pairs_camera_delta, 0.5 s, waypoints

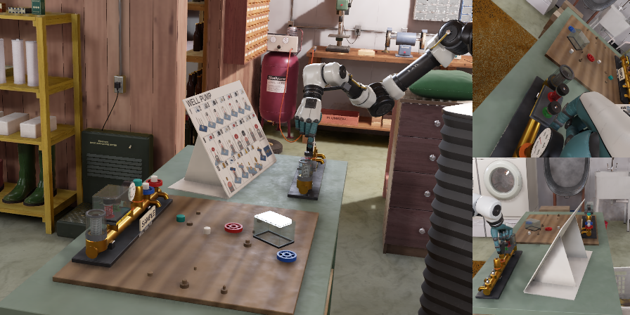R 239 -49 1916, -4 95 31, -25 29 -93, 26, tips 13 19 124, 14 74 125, 6 45 63, -10 43 56, -22 42 50. Base. Camera 1482, 4 -96 -28

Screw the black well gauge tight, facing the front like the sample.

position x=+1 y=-3 z=+0 rotation rx=+0.5 ry=-20.9 rz=-6.7 grip=-15 thumb thumb_x=+4 thumb_y=+32 thumb_z=-9 index index_x=+5 index_y=-32 index_z=-10 middle middle_x=+0 middle_y=+0 middle_z=+0 ring ring_x=+0 ring_y=+0 ring_z=+0 little little_x=+0 little_y=+0 little_z=+0 | base forward=+0 left=+0 turn_left=+0.0
